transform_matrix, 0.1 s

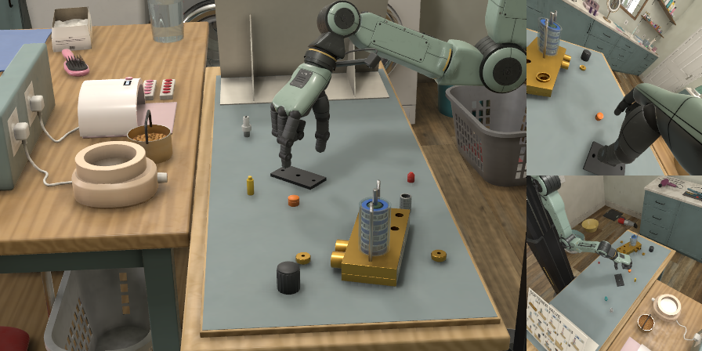R 533 -10 99, 0 1 -100, 89 45 1, 50, tips 20 9 149, 20 104 150, 8 52 89, -13 48 79. Base. Camera 1059 1447 808, -26 -86 -44, -95 31 -3
matrix: -0.448 0.894 0.004 0.533 0.894 0.448 0.010 -0.010 0.007 0.008 -1.000 0.099; gripper: 0.050; thumb: 0.020 0.009 0.149; index: 0.020 0.104 0.150; middle: 0.008 0.052 0.089; ring: -0.013 0.048 0.079
base: 0.000 0.000 0.000

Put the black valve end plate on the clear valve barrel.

matrix: -0.501 0.865 0.003 0.535 0.865 0.501 0.001 -0.053 -0.001 0.003 -1.000 0.088; gripper: 0.053; thumb: 0.020 0.007 0.149; index: 0.019 0.106 0.150; middle: 0.008 0.052 0.090; ring: -0.013 0.048 0.080
